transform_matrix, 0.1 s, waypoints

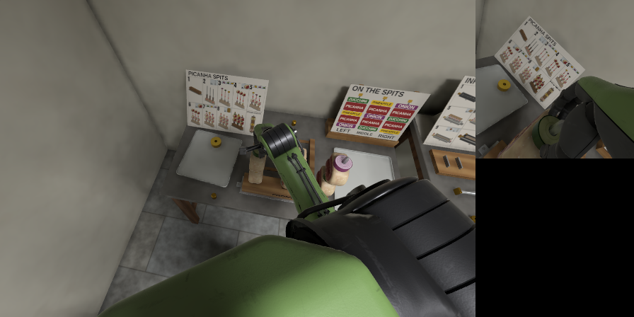R 432 -248 355, 0 -2 -100, 94 -33 1, 41, tips 15 19 124, 24 74 125, 6 75 125, -10 43 56. Base. Camera 111 -27 953, 46 -20 -87, -40 -92 0
matrix: 0.329 0.944 -0.001 0.432 0.944 -0.329 -0.020 -0.248 -0.019 0.006 -1.000 0.355; gripper: 0.041; thumb: 0.015 0.019 0.124; index: 0.024 0.074 0.125; middle: 0.006 0.075 0.125; ring: -0.010 0.043 0.056
base: 0.000 0.000 0.000

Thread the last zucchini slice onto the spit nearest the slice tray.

matrix: 0.336 0.942 -0.001 0.432 0.942 -0.336 -0.019 -0.248 -0.018 0.005 -1.000 0.355; gripper: 0.026; thumb: 0.014 0.028 0.122; index: 0.023 0.071 0.124; middle: 0.006 0.071 0.124; ring: -0.010 0.042 0.056
